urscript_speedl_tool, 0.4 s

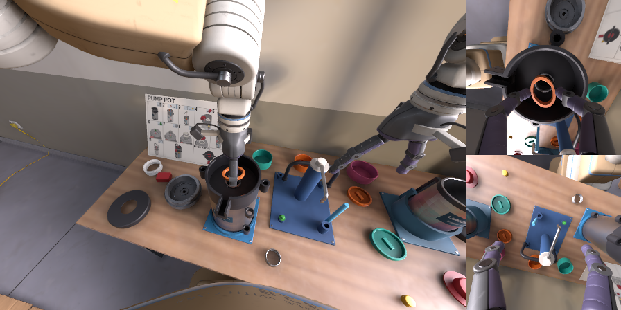R 293 265 208, 0 100 0, -100 0 1, 126, tips 0 -74 146, 0 74 147. L 0 323 246, -1 100 -1, 0 1 100, 39, tips 0 28 146, 0 -28 147. Base. Camera 595, 0 73 68, 100 0 0

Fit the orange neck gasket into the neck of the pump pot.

speedl(in_tool([0.000, 0.002, -0.001, 0.00, 0.00, 0.00]), a=5) # right
rq_move(0) # right
set_thumb([0.000, 0.000, 0.000]) # right
set_index([0.000, 0.000, 0.000]) # right
speedl(in_tool([0.001, 0.002, 0.044, 0.00, 0.00, 0.00]), a=5) # left
rq_move(181) # left
set_thumb([0.000, 0.000, 0.000]) # left
set_index([0.000, 0.000, 0.000]) # left
set_base([0.000, 0.000, 0.000])
